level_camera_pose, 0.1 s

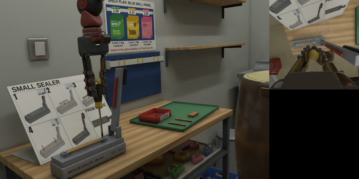R -134 138 842, 1 100 -1, 76 0 65, 32. Camera 380, -1 17 99, 100 5 0
R466534460501600499576500565032

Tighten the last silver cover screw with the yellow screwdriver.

R466534460501600499536500593022
